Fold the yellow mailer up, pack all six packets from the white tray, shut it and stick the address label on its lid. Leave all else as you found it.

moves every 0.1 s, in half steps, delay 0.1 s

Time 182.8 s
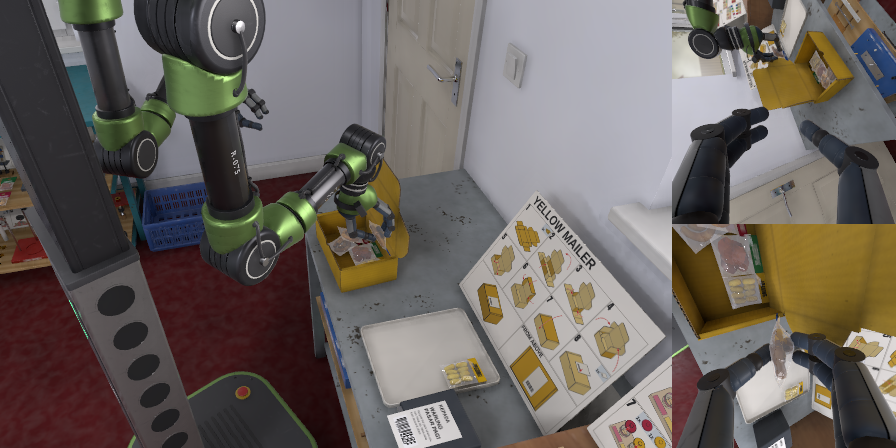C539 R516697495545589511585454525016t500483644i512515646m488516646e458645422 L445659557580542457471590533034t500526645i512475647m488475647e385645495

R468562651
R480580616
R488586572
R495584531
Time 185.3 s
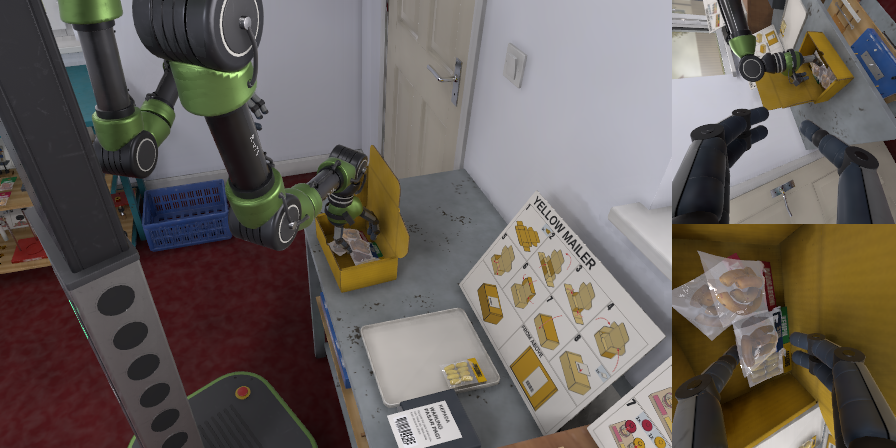C539 R512723516546588515583452527055t500443648i512515647m488516646e465643437 L445659557580542457471590533034t500526645i512475647m488475647e385645495

Rt500493500
Rt500493499
Rt500493499
Rt500493499
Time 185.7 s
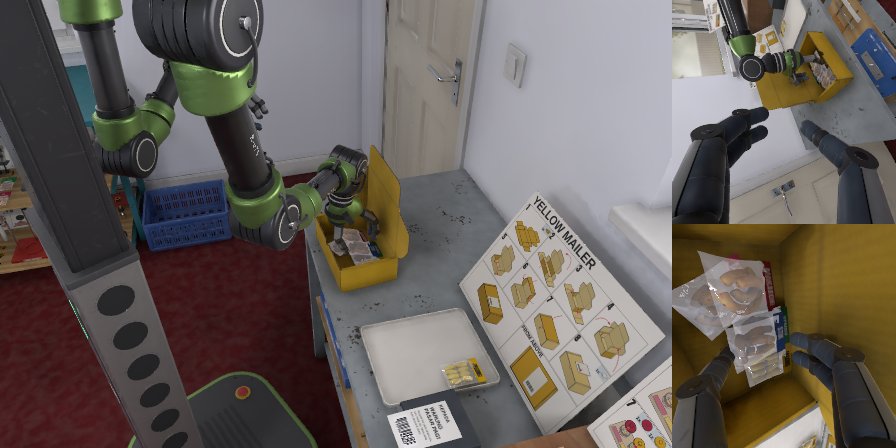C539 R512723516546588515583452527063t500435648i512515647m488516646e465643437 L445659557580542457471590533034t500526645i512475647m488475647e385645495

Rt500494499
Rt500493498
hold
hold
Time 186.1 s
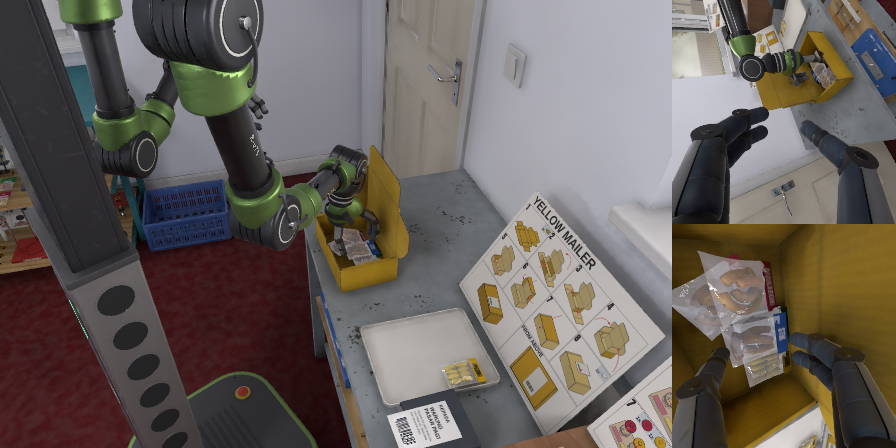C539 R512723516546588515583452527071t500427646i512515647m488516646e465643437 L445659557580542457471590533034t500526645i512475647m488475647e385645495

R499502498498500504500
R496502498496500511500
R495502497495500512500
R493498498495500512500
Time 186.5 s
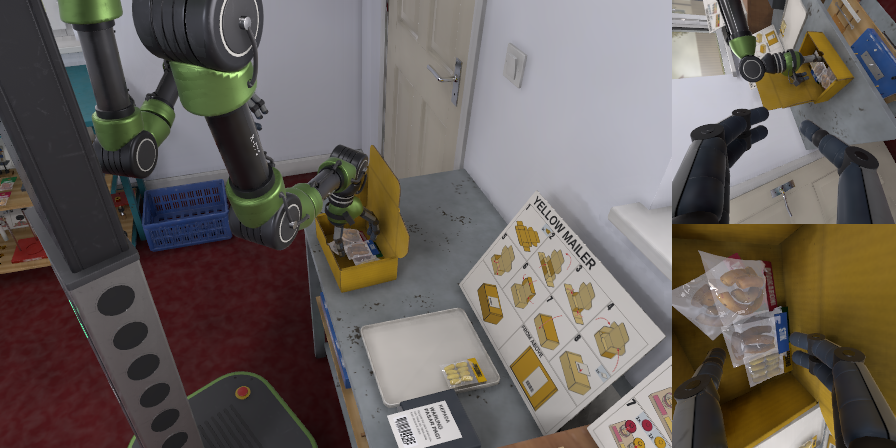C539 R511723516544589514585454527073t500425645i512515647m488516646e466643439 L445659557580542457471590533034t500526645i512475647m488475647e385645495

R495474497
R495444497
R490410495500500503500
R486394493
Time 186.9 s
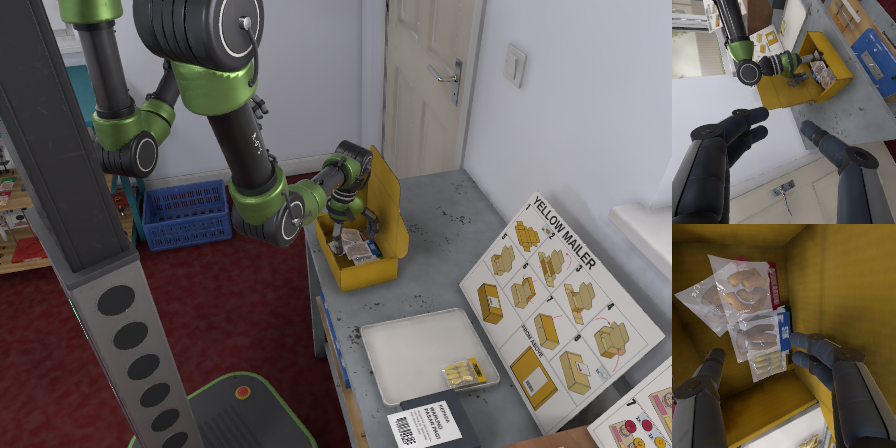C539 R510719516540591512587458528073t500425645i512515647m488516646e465643438 L445659558580542457471590533034t500526645i512475647m488475647e385645495

R488412495
R493446495
hold
hold
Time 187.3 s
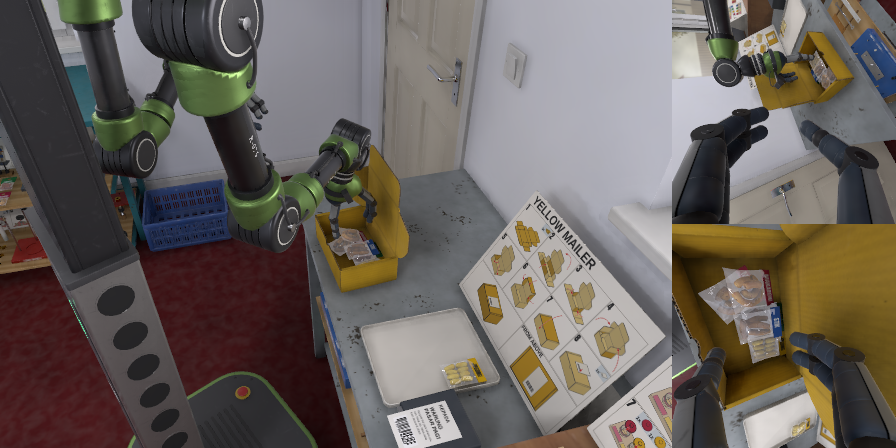C539 R509706516539591512587459528073t500425645i512515647m488516646e464644436 L445659557580542457471590533034t500526645i512475647m488475647e385645495

hold
hold
R496498445497500500500t500504500i500520501m500520501
R494498391494502500500t500512500i500528500m500527501
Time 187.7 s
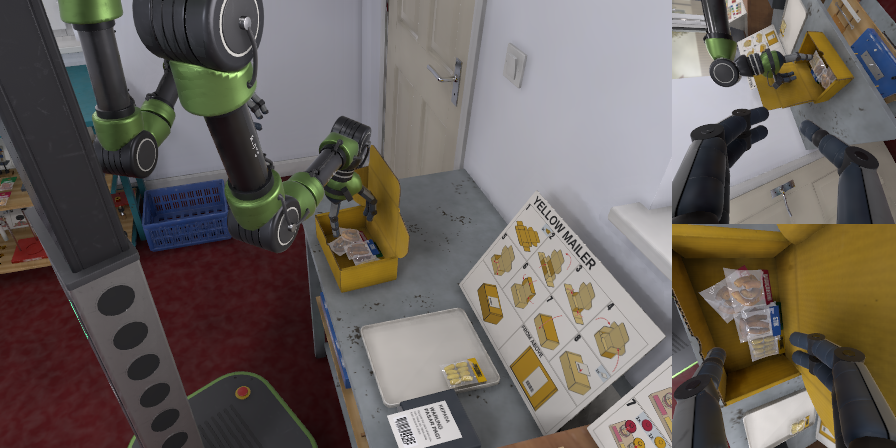C539 R509706516539591512587459528073t500425645i512515647m488516646e464644435 L445659557580542457471590533034t500526645i512475647m488475647e385645495

R502506341493502501500t500512500m500524500
R514514322491502502500t500511500
R529522318491502505500t500511499
R543526318491504505500t500511500
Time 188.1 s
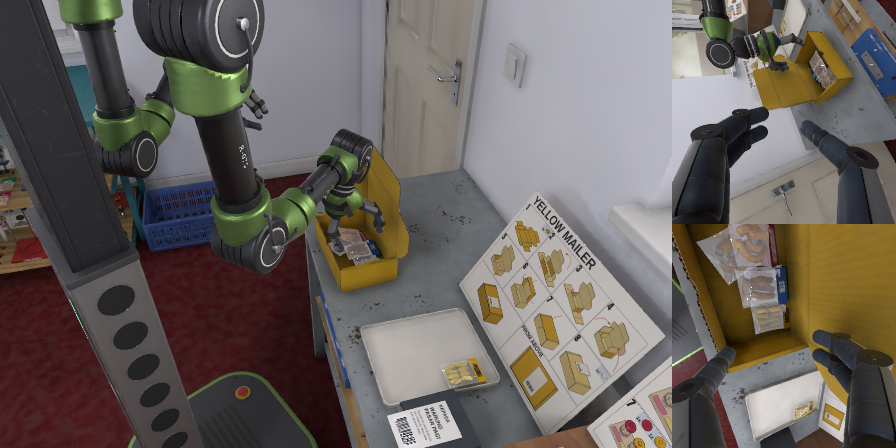C539 R510707493538592509587461529086t500438646i512542647m488541647e456645419 L445659557580542457471590533034t500526645i512475647m488475647e385645495

R561532327491504508500t500511500
R577534336492504509500t500512500
R593536346492504512500t500503500i500497500m500497500
R606536351492504512500t500502500i500499500m500500501
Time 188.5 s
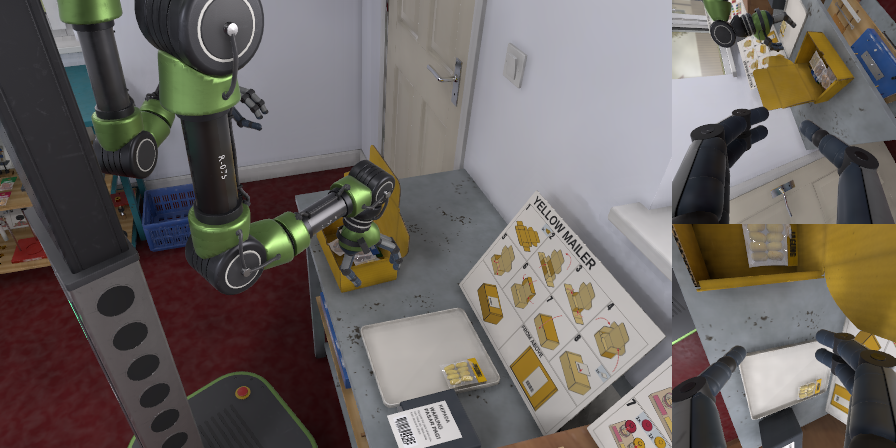C539 R520712467534594505590466529073t500452646i512543647m488542646e450645416 L445659557580542457471590533034t500526645i512475647m488475647e385645495

R617532354493504514500t500502500i500498500m500498500
R622530358495504515500t500510500i500495500m500495500
R625528358497504518500t500501500i500501500m500500499
R627528359500504518500t500502500m500502500
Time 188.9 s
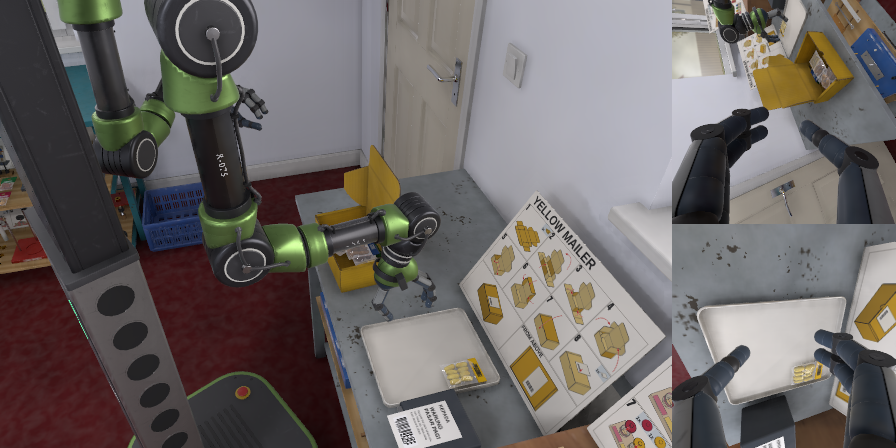C539 R537717445526596502593474528065t500457646i512539647m488539647e461645422 L445659557580542457471590533034t500526645i512475647m488475647e385645495

R627528359502504520500
R621524365504504520500
R590516399
R553506440
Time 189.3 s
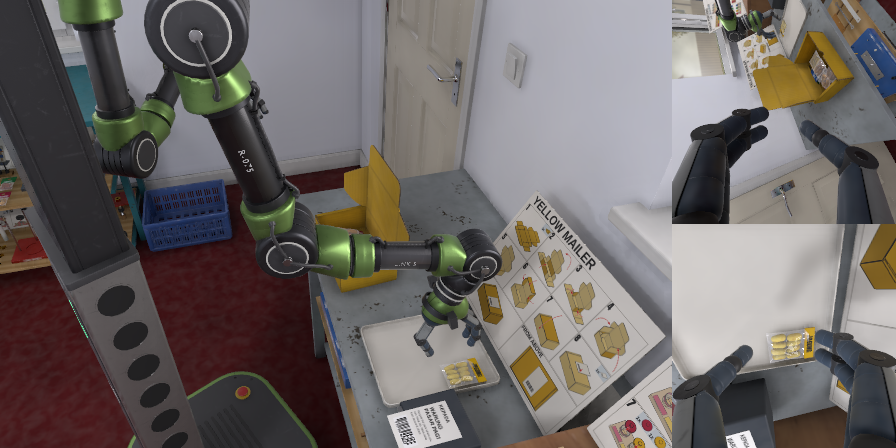C539 R556722425516599503595484526068t500456646i512542647m488542647e484641421 L445659557580542457471590533034t500526645i512475647m488475647e385645495

R520500474500502503500
hold
hold
hold
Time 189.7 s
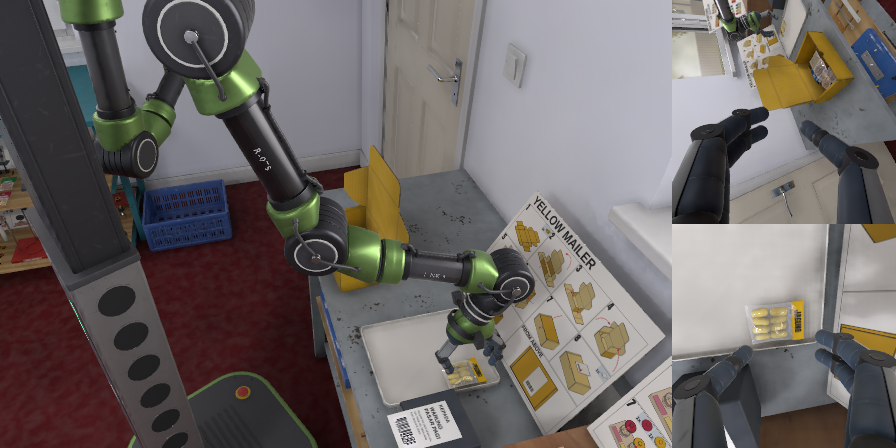C539 R561723419513599504596486525068t500456646i512542647m488542647e488640421 L445659557580542457471590533034t500526645i512475647m488475647e385645495

hold
hold
R500500500
R501500502
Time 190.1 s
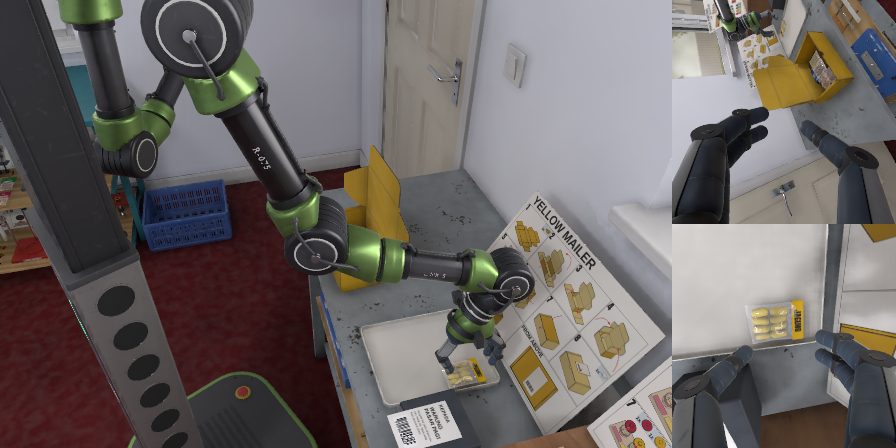C539 R561723420513599503596486524068t500456646i512542647m488542647e488640421 L445659557580542457471590533034t500526645i512475647m488475647e385645495

hold
hold
hold
R494510505498500507500
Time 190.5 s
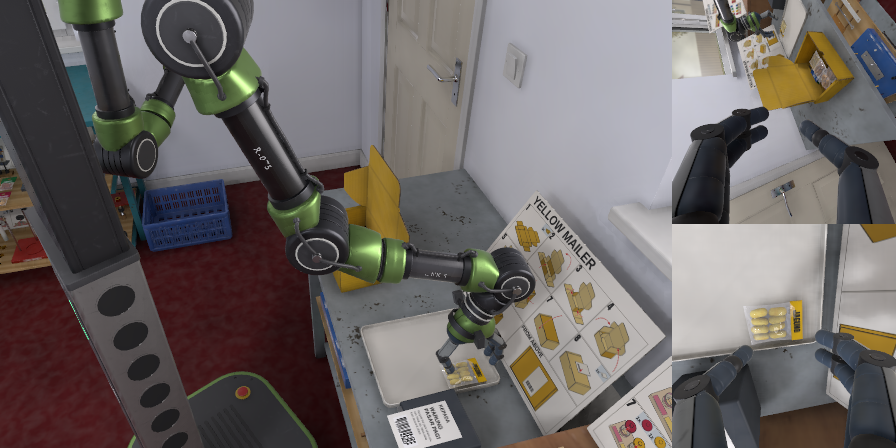C539 R561723420513599503596486525068t500456646i512542647m488542647e488640421 L445659557580542457471590533034t500526645i512475647m488475647e385645495

R491520511496502514500
R488530516495502518500
R486536518494504521500
R491540514496502520500
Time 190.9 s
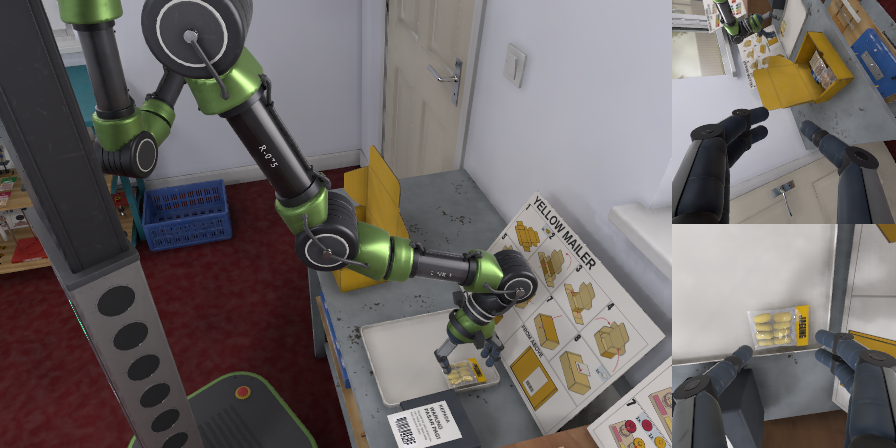C539 R560727422505600501597495524068t500456646i512542647m488542647e494638422 L445659557580542457471590533034t500526645i512475647m488475647e385645495

R494542508498502515500
R495538504498500510500
R496530501
R497520500
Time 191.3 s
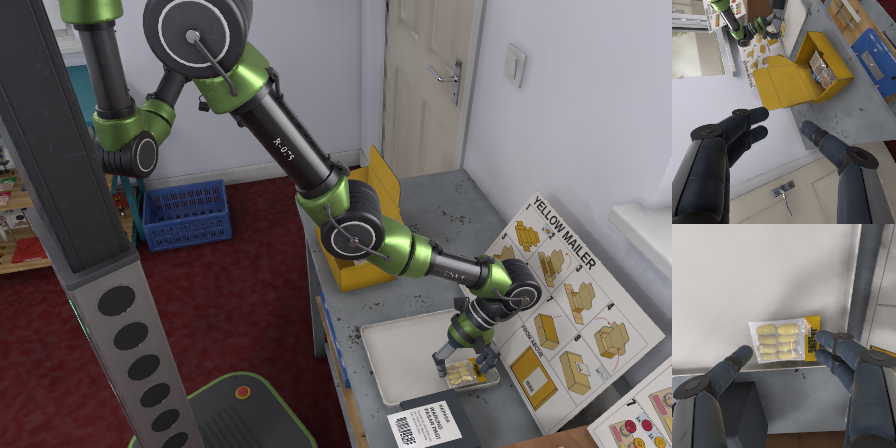C539 R559733423498600499597502523068t500456646i512542647m488542647e503633423 L445659557580542457471590533034t500526645i512475647m488475647e384645495

R496512498
hold
hold
Ri500501500
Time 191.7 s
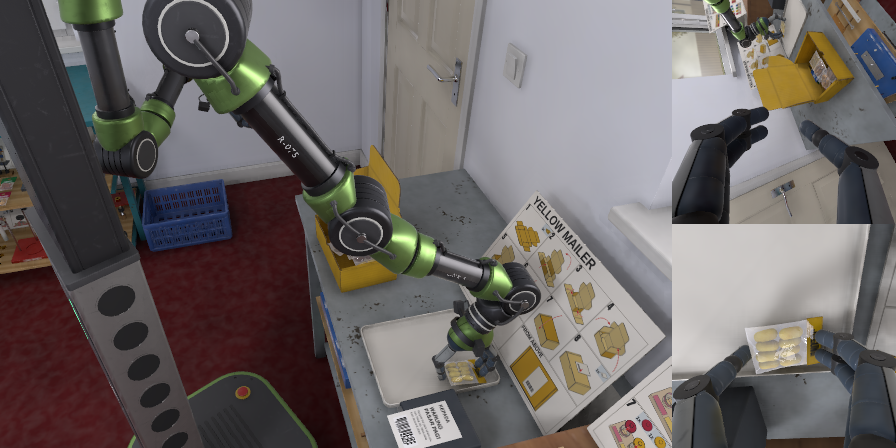C539 R559735423499600499597501523068t500456646i512542647m488542647e505632423 L445659557580542457471590533034t500526645i512475647m488475647e385645495

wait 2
Rt500508500i500492500m500492500
R497502500500500500500t500512500i500488500m500488500
Rt500512500i500488500m500488500
R496502498502500499500t500499500i500488500m500488500
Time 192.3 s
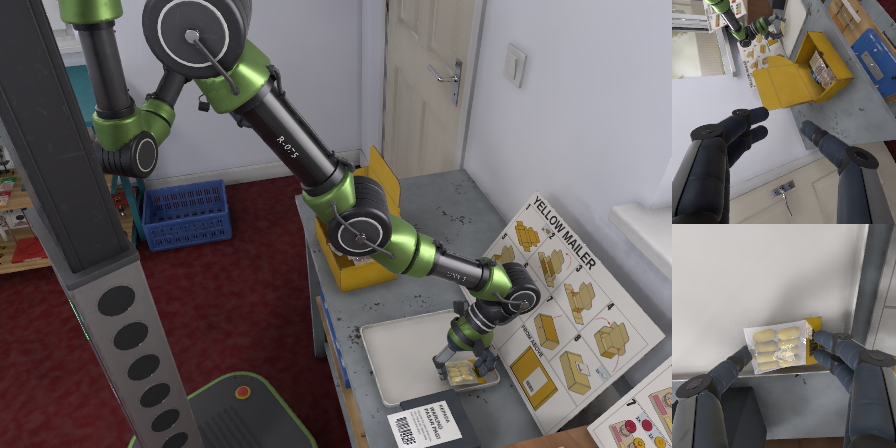C539 R559735423499600499597501523060t500461646i512538647m488538647e504632423 L445659557580542457471590533034t500526645i512475647m488475647e385645495

Ri500488500m500488500
R496504498502500499500t500501499i500492500m500492500
Rt500509499i500497499m500497499
Rt500517497i500494498m500494498
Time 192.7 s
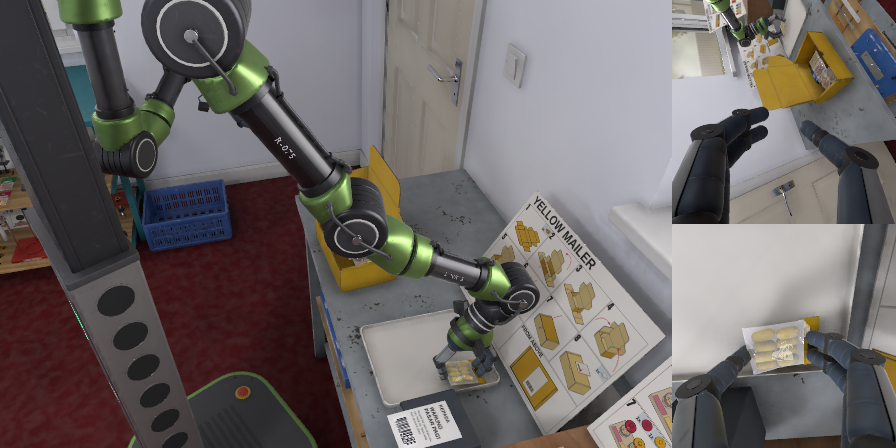C539 R560734423501600500597499523056t500458646i512531647m488531647e503633423 L445659557580542457471590533034t500526645i512475647m488475647e385645495

Rt500521496i500491497m500490497
Ri500490498
Rt500518496i500489498m500489498
Ri500489499m500489499
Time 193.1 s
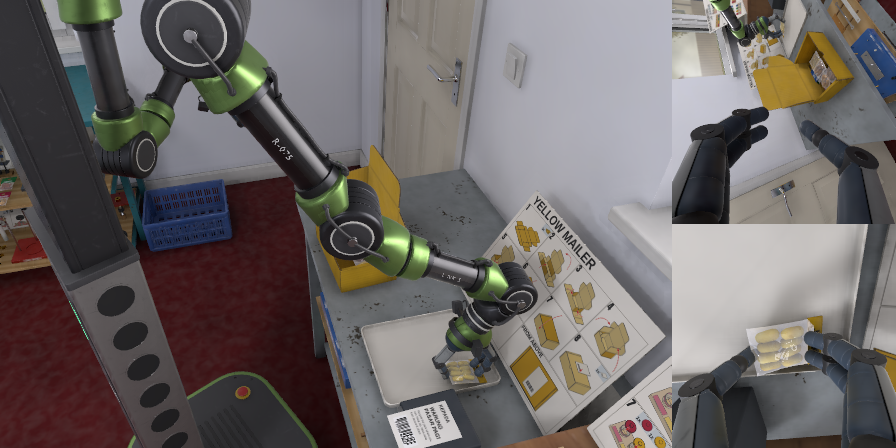C539 R559734423502600500597498523047t500466644i512530645m488530645e502634423 L445659557580542457471590533034t500526645i512475647m488475647e384645495

R499502498t500516497
R500488500500500500500
R503474500500500497500
R507460502502500490500
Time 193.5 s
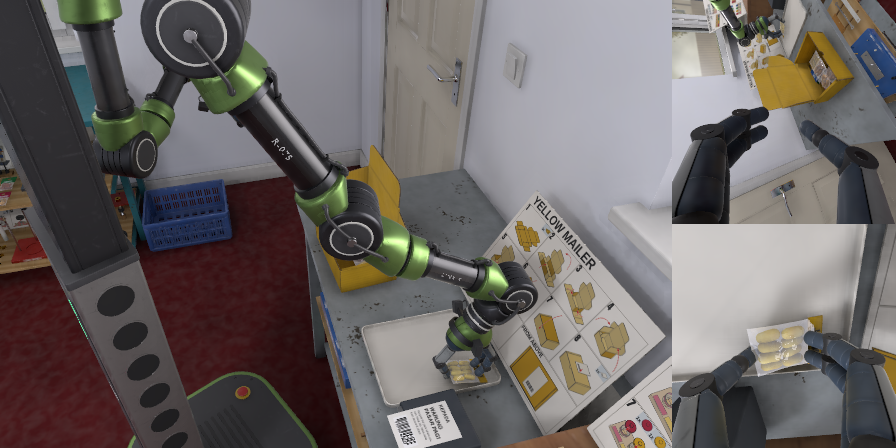C539 R559733423502600501597498523044t500468644i512529646m488529646e500635422 L445659557580542457471590533034t500526645i512475647m488475647e385645495

R513452502504500486500t500515497i500487497m500487497
R517452504504500483500t500513498i500487497m500487497
R520454504504500483500t500511498i500487497m500489498
R524460506504500483500t500509498i500491498m500490498
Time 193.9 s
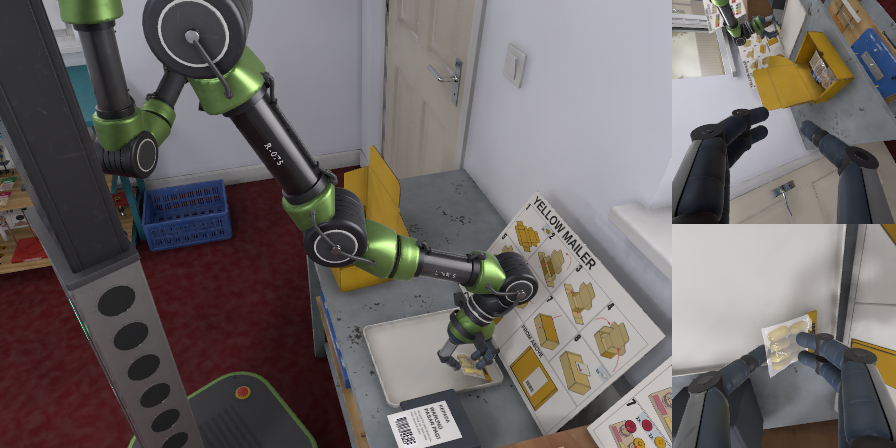C539 R562727423509600502597491523021t500480642i512518644m488519644e493638422 L445659557580542457471590533034t500526645i512475647m488475647e385645495

R529466506504500486500t500508498i500492498m500491498
R531472508502500490500t500506499i500494499m500494499
R531478508t500503501i500498501m500498501
R524486506t500500501i500500501m500501501
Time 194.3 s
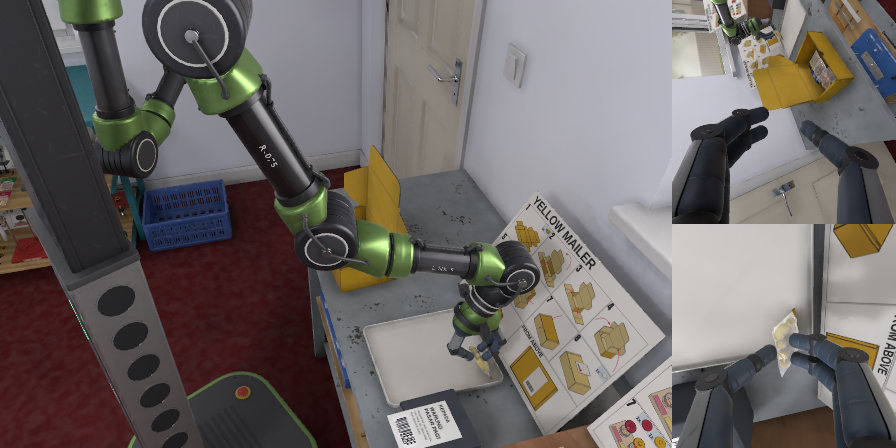C539 R566722425516599504596483523011t500484642i512514644m488513644e492638422 L445659557580542457471590533034t500526645i512475647m488475647e385645495

Rt500498502i500500501m500501501
hold
Rt500498501m500501501
Rt500494502i500507502m500508502
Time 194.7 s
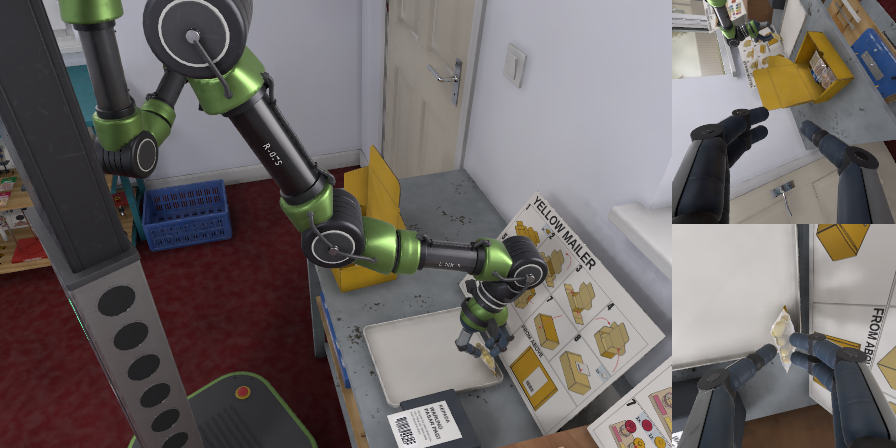C539 R569721425517599504596483523014t500483644i512514645m488514645e494637422 L445659557580542457471590533034t500526645i512475647m488475647e385645495

Rt500495501
hold
hold
R497498500
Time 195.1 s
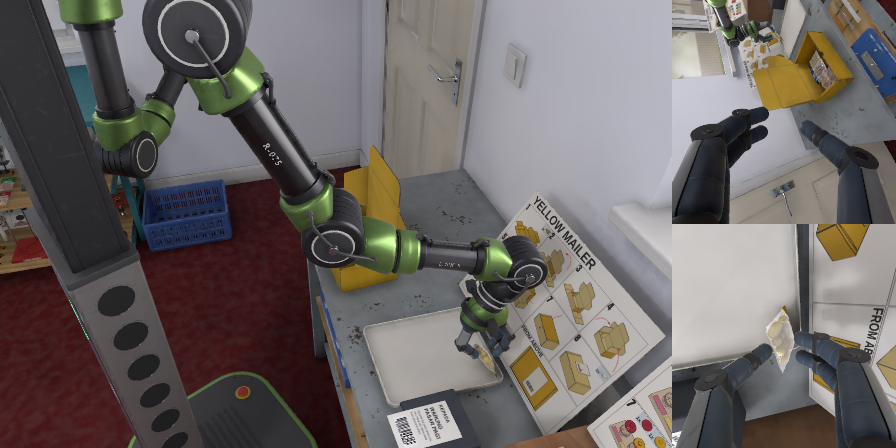C539 R569721425517599504596483523026t500478645i512520647m488521647e494637422 L445659557580542457471590533034t500526645i512475647m488475647e384645495

hold
hold
R507494505500478497500t500497500i500503500m500503500
R518490511502460496500
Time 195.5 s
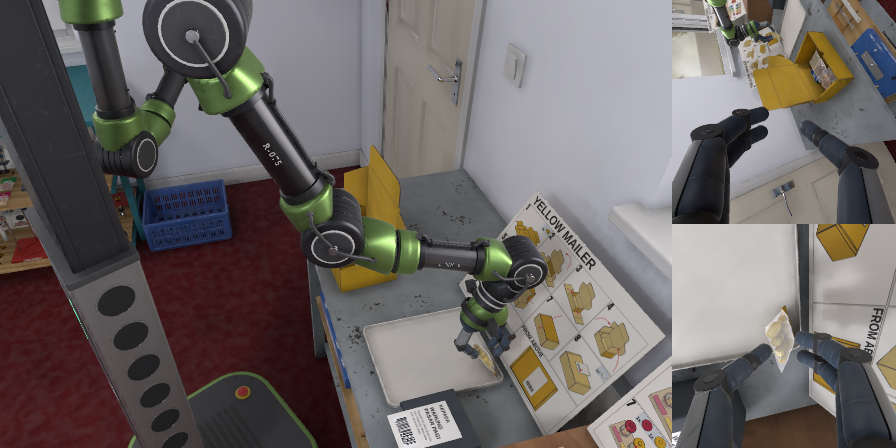C539 R569720425517599504595483524027t500477645i512521647m488522647e494638422 L445659557580542457471590533034t500526645i512475647m488475647e384645495

R527486516502460496500m500502500
R529488517
R521502511
R510520505
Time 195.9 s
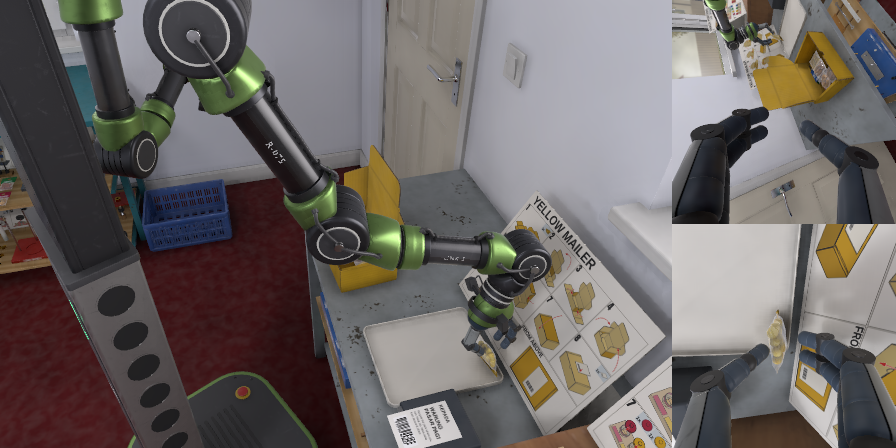C539 R573719428517598508590481540032t500475645i512524647m488524647e497636424 L445659557580542457471590533034t500526645i512475647m488475647e385645495

R500534500
R499538498
R500528500
hold
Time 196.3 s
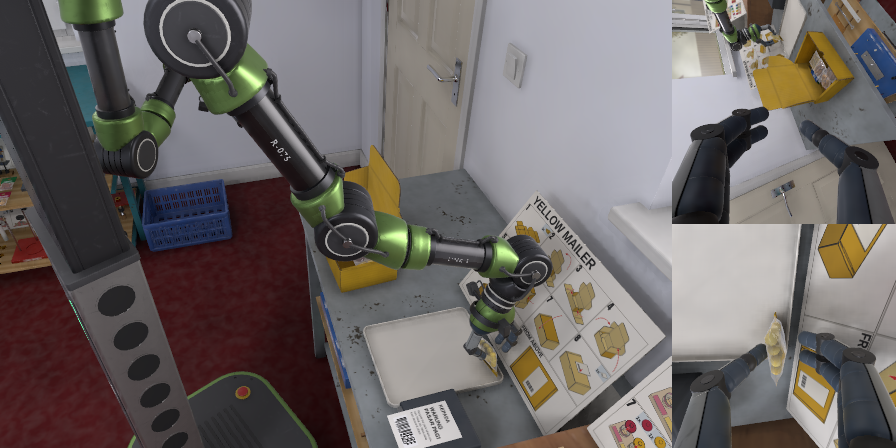C539 R574724428517598508589481541032t500475645i512524647m488524647e500635424 L445659557580542457471590533034t500526645i512475647m488475647e384645495

hold
R497500500
hold
hold
R493498498t500505500i500494500m500495500
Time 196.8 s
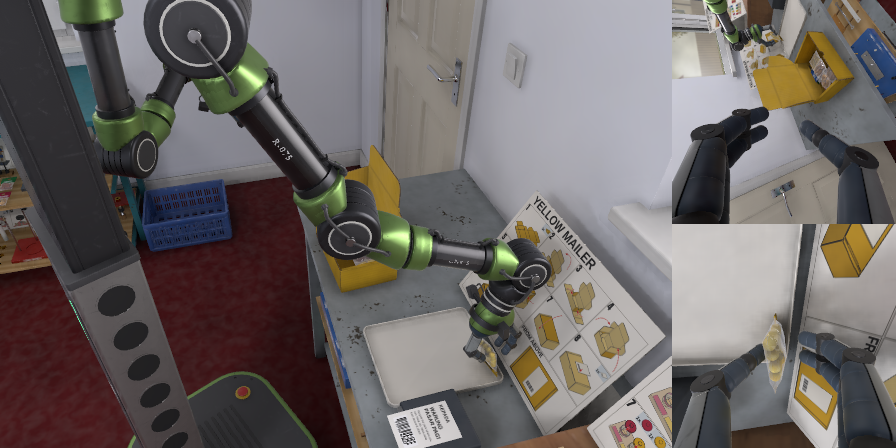C539 R574725428517598508589481541032t500475645i512524647m488524647e500634424 L445659557580542457471590533034t500526645i512475647m488475647e384645495

R489500496
R488500495t500505500m500495500
R488502495t500505500i500494500m500495500
R492500497t500505500i500494500m500495500
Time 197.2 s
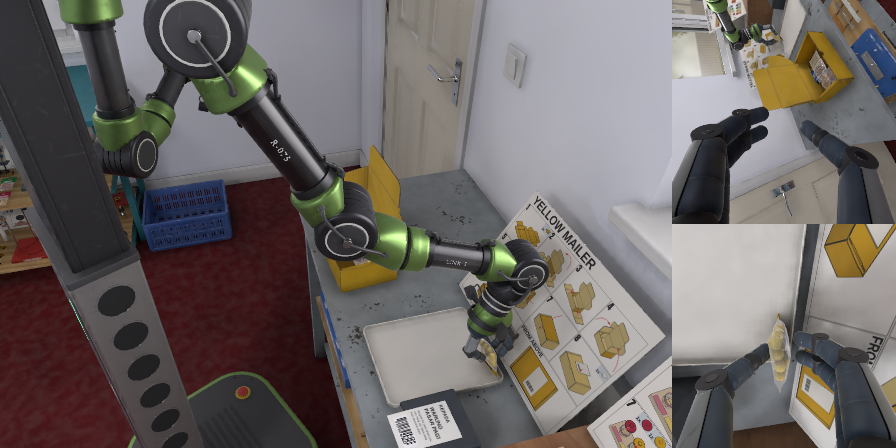C539 R573726427517598508589481541021t500480645i512518647m488519647e499635424 L445659557580542457471590533034t500526645i512475647m488475647e384645495

R493496498t500505500i500494500m500495500
R493480501t500505500i500494500m500495500
R487462506t500501500i500494500m500494500
R480438520t500503499i500497499m500497499
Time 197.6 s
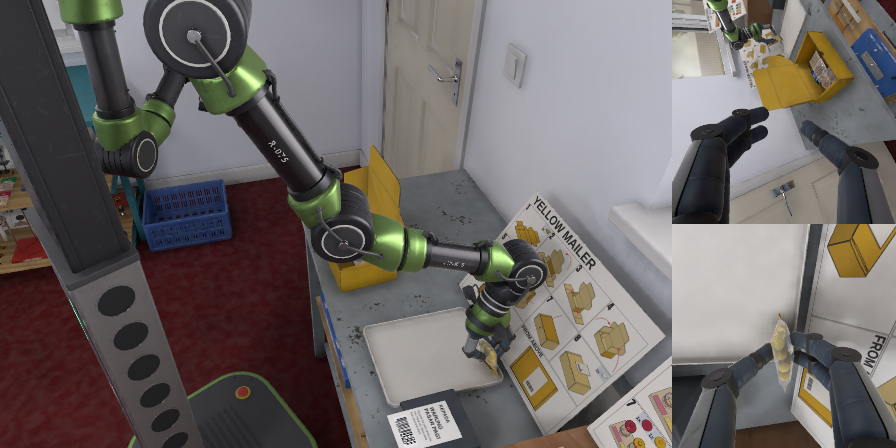C539 R572724427517598508589481541013t500484646i512513648m488514647e496636423 L445659557580542457471590533034t500526645i512475647m488475647e384645495

R475426532t500509496i500493496m500494497
R480438528t500516493i500489494m500490495
R486462518t500517492i500488494m500489495
Rt500516493
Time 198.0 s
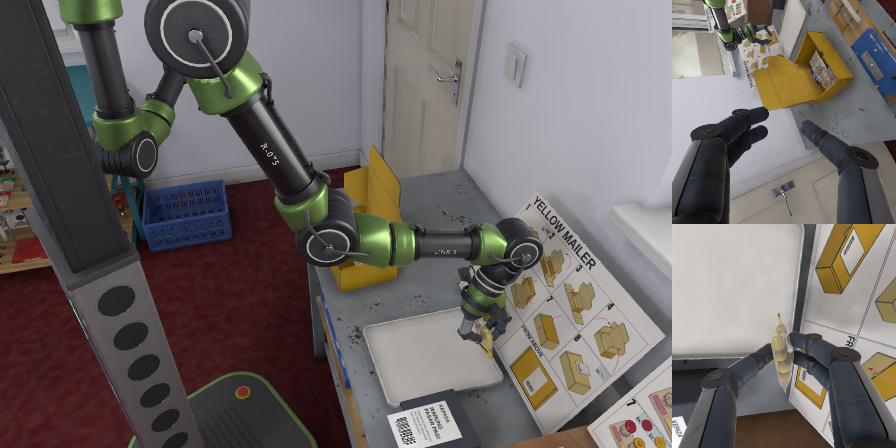C539 R569714431518598508589481541010t500485645i512512647m488513646e491639424 L445659557580542457471590533034t500526645i512475647m488475647e384645495

R497494503i500487495
Rm500488495
hold
R491496505500500497500
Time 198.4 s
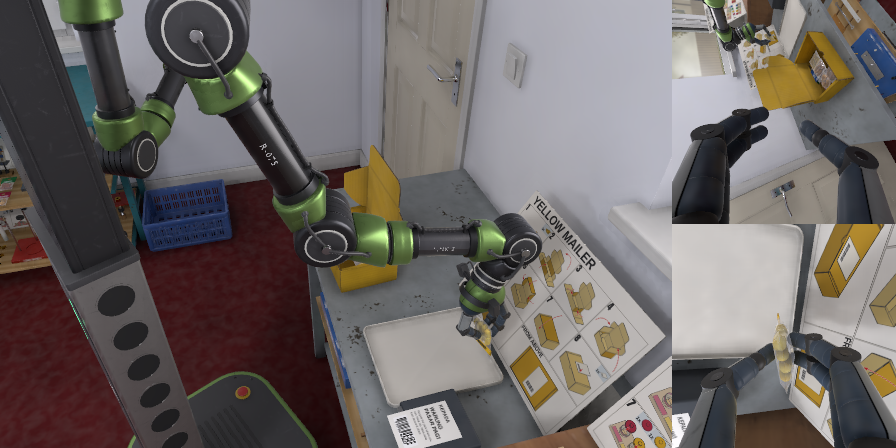C539 R568714432517598508589481541010t500486644i512512647m488513646e490639424 L445659557580542457471590533034t500526645i512475647m488475647e385645495

R453482531499500487500
R407466561499500474500
R367452585501502467500
R351442597502504466500
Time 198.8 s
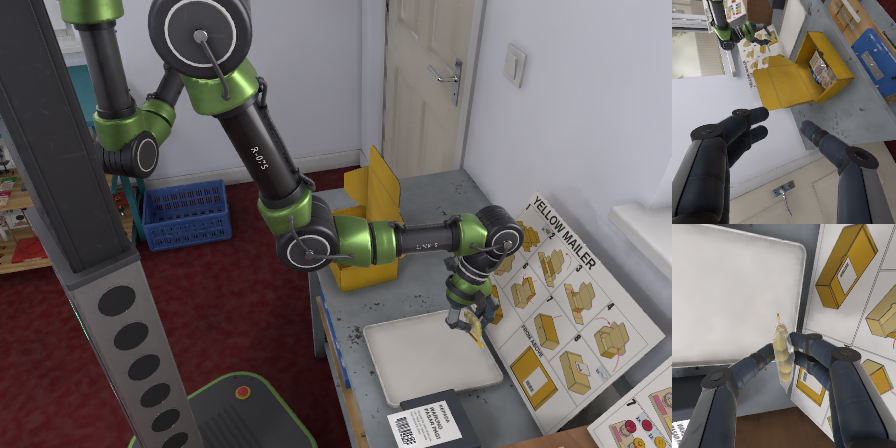C539 R559710439527596507587473540010t500486644i512512647m488513646e475643424 L445659557580542457471590533034t500526645i512475647m488475647e385645495

R348442602506506471500
R353446608509506476500
R368454619510506484500
R383462630511508488500
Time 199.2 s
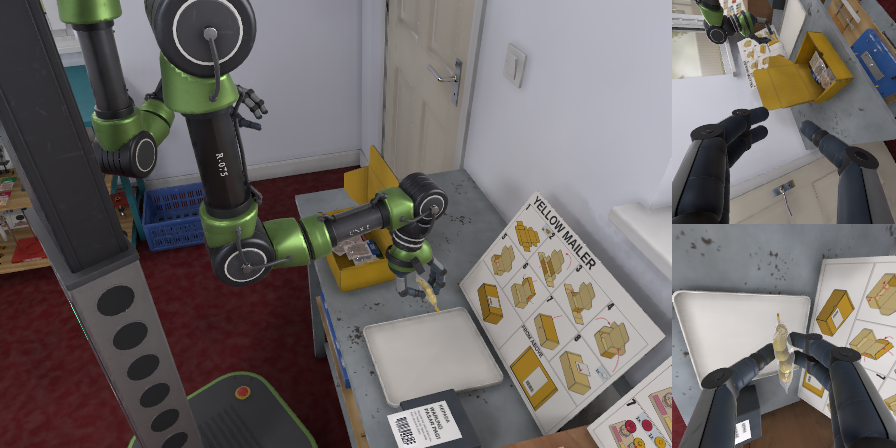C539 R536702455540591509584459537010t500486644i512512647m488513646e452645418 L445659557580542457471590533034t500526645i512475647m488475647e385645495

R399472642512508489500
R412482652515508492500
R428492660514506495500
R441506664514506498500
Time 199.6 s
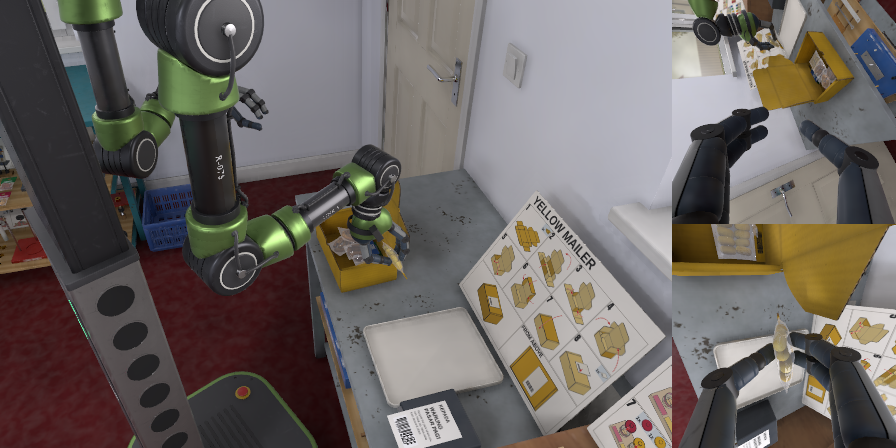C539 R522698477546588512583453531010t500486644i512512647m488513646e451645415 L445659557580542457471590533034t500526645i512475647m488475647e385645495

R457534660
R472564644
R485580604
R491586559
